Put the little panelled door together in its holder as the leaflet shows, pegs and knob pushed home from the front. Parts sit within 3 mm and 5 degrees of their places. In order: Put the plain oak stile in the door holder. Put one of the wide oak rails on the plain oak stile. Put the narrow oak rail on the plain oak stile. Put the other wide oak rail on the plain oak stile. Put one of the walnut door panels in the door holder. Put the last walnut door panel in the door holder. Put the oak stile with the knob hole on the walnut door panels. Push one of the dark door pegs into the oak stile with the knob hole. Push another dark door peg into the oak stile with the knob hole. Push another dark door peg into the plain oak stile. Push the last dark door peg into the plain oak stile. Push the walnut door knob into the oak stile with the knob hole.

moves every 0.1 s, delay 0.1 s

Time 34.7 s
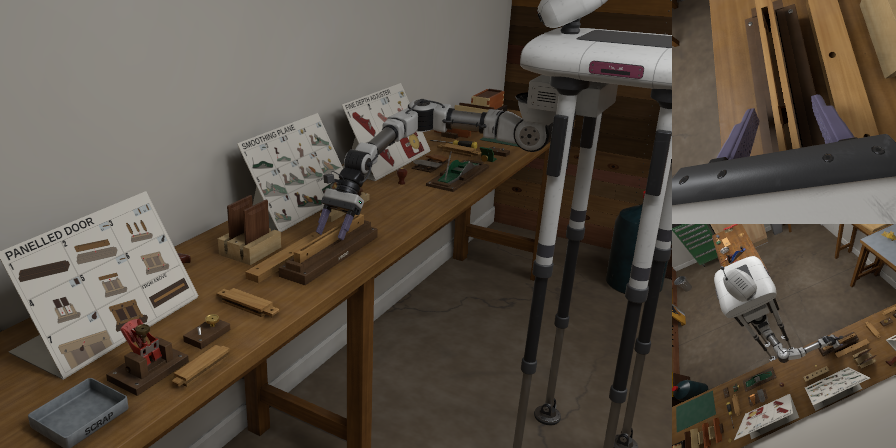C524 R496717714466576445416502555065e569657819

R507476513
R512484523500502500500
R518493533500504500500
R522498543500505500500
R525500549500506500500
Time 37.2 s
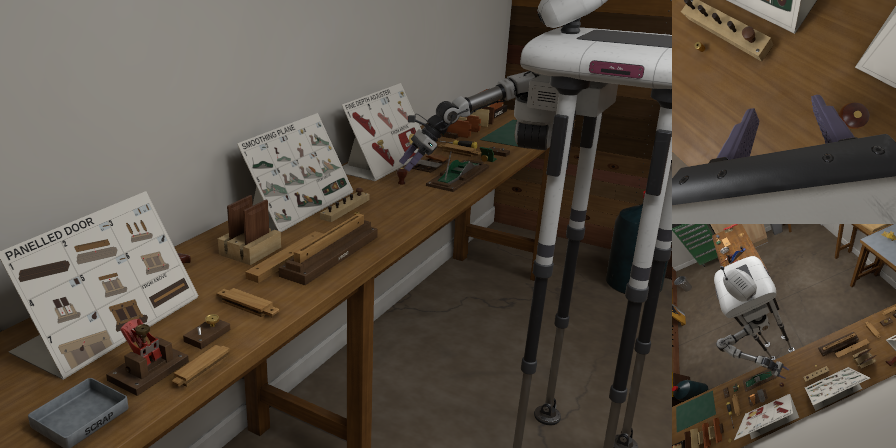C524 R560711843438578490485501599065e683640862

R528503552501512500500e530498485
R529504552500512500500
R529504553500512500500
R528504553500512500500
R528505552500512500500
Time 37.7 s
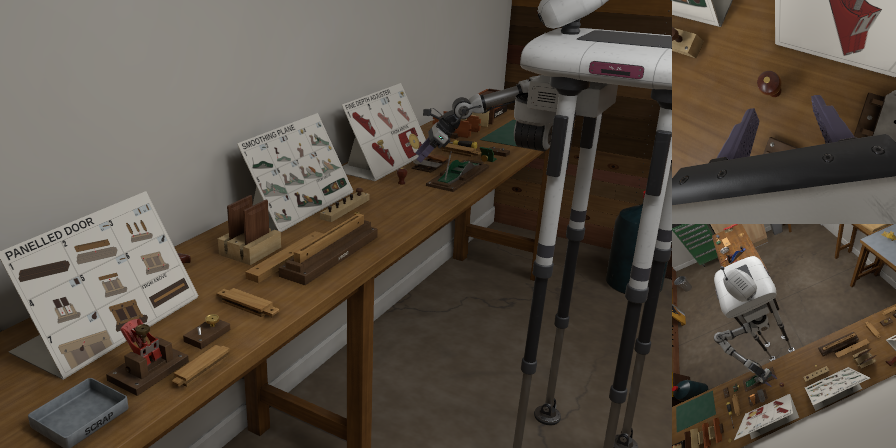C524 R575713872437578504508501600065e698642855

R529505552501512500500
R529504552501511500500
R529504552501511500500
R529505552500511500500
R529505552500510500500
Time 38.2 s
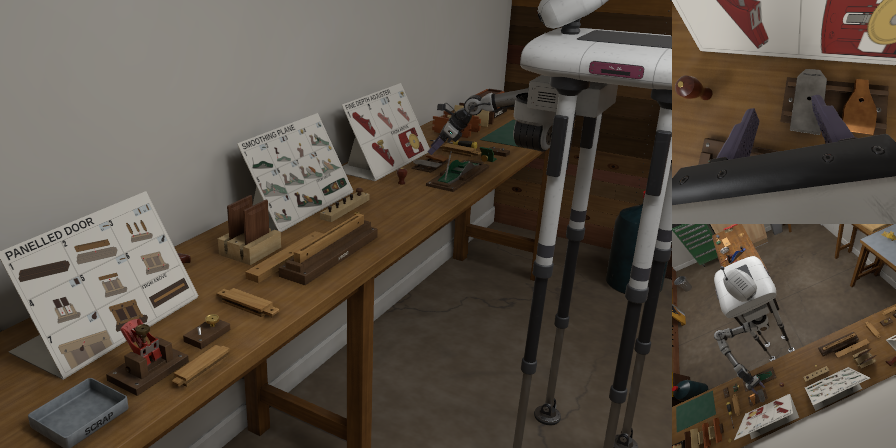C524 R589715901439577518529500596065e704647852

R528504551501510501500
R528503551501509500500
R529504551501509500500
R528504551501509500500
R528505551501508500500
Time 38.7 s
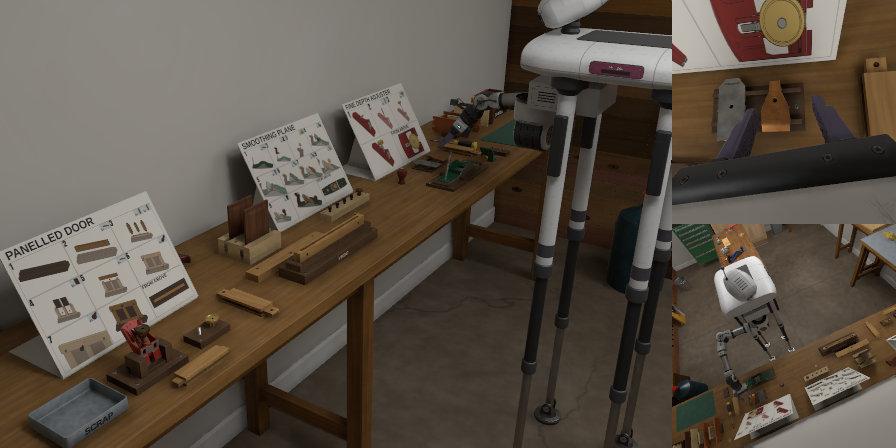C524 R604718930443577528544500590065e704655853

R528504551500507500500
R526504547500506500500
R523503542501506501500
R518502532
R512501523501503500500
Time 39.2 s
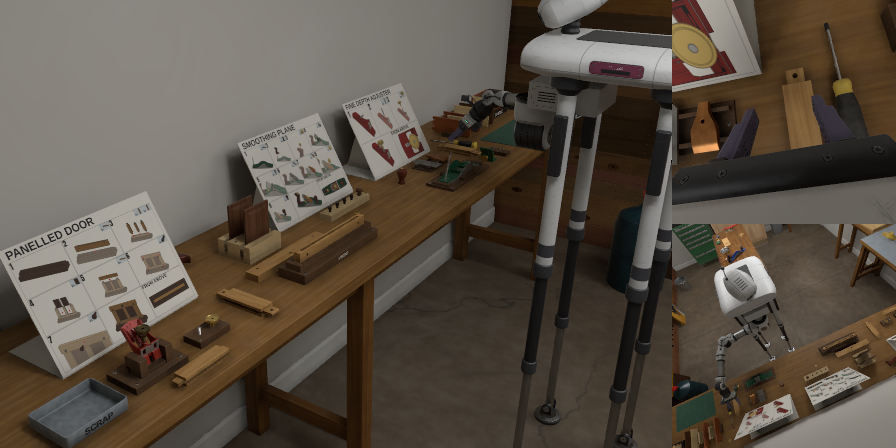C524 R617720954445576534553500585065e697663858

R506500513
R502500504
hold
hold
R496512500
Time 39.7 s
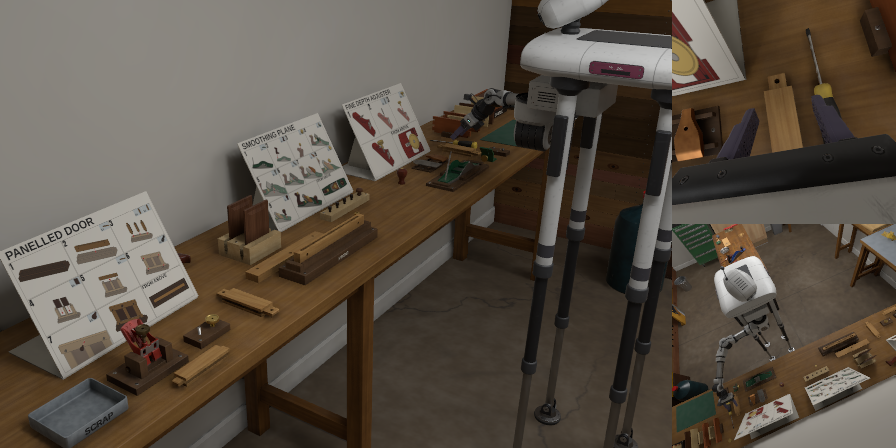C524 R618720957446576535555500584065e696663859

R492523499
R491526499500501500500
R492522501
R493520502
R494517503
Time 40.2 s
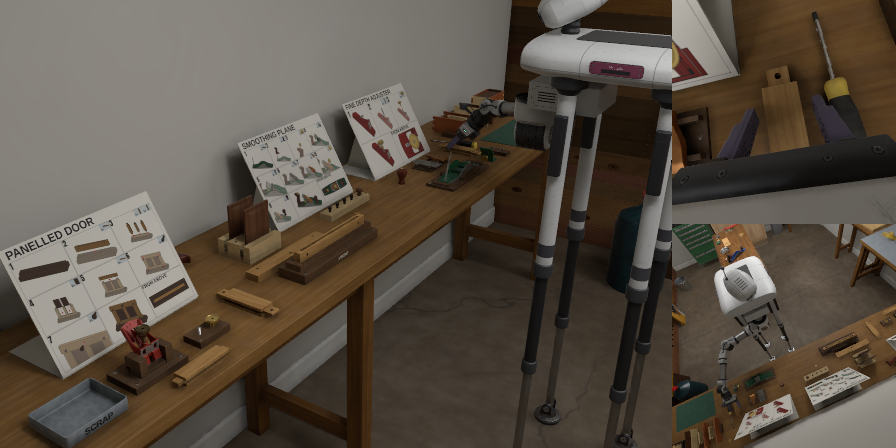C524 R614732957446576536555500583065e693669860

R497510502
hold
hold
R500502500499500499460
R500502500500500499460
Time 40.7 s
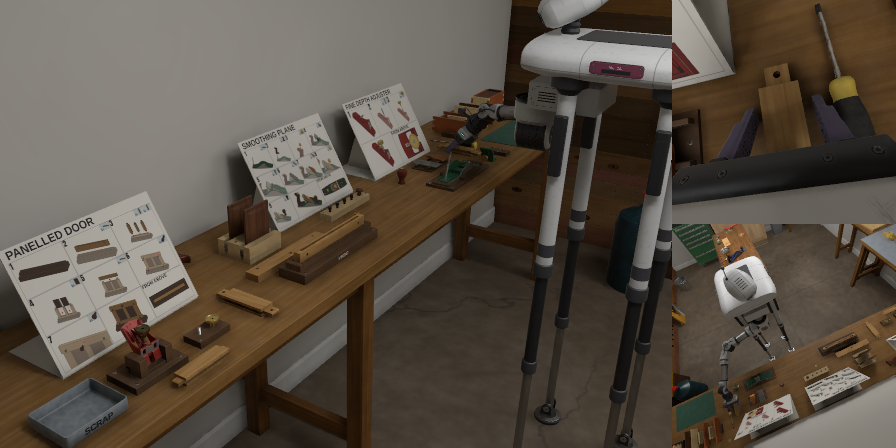C524 R614734957446577536555500583065e691671861

R500501500500500500460
R501501501500500500460
R500501501500500500460
R500501501500500500490
R500496500500500500490
R500485500500500500490
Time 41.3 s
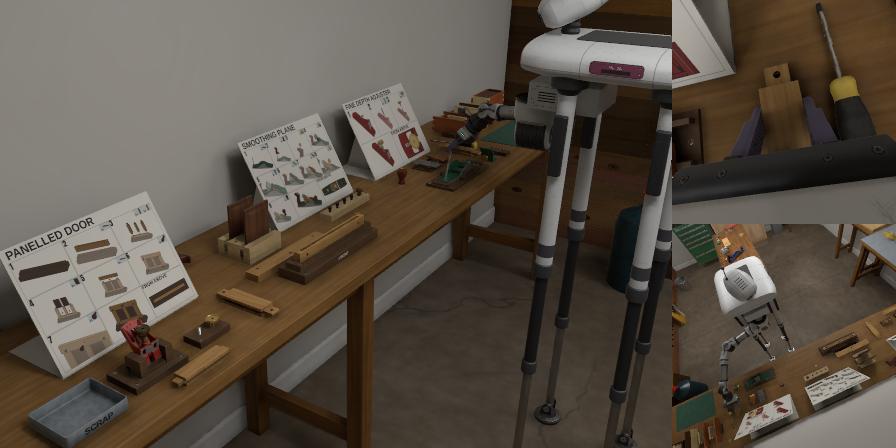C524 R613734957446577535555500583045e691670861

R498475497501499499500
R497471492502497498500
R495472485505493496500
R493474479509487494500
R490476475512481492500
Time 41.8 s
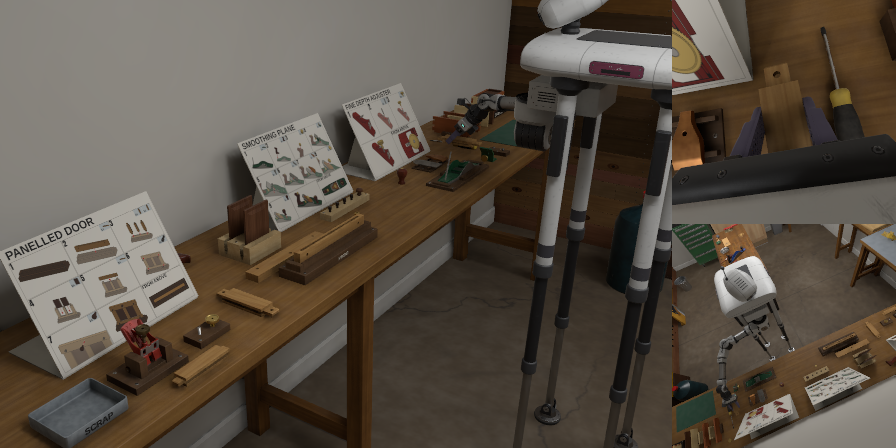C524 R612721952447577536548492587045e697661858

R489477473515477490500
R490478473516476489500
R490479474517476489500
R491481476517476489500
R491483477517476488500
